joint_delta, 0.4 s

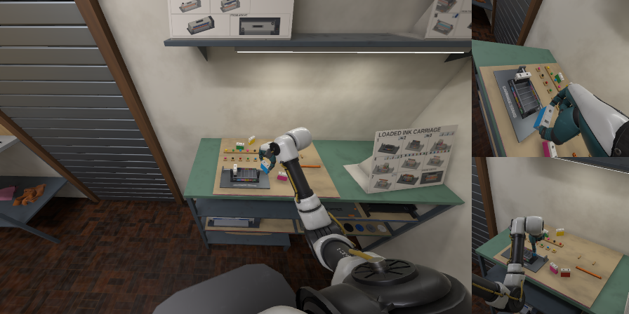R joints 21 25 111 32 -92 -3, 503 -316 151, 0 -1 -100, 97 25 -1, 28, tips 15 17 124, 14 74 125, 7 45 62, -10 42 56, -22 42 51. Torso joints 398. Base. Camera 74 -36 665, 69 -22 -69, -31 -95 0

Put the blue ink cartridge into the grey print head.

R491526497526518507484t500521496i503479495m500499500r500500500l501500500 B515544501
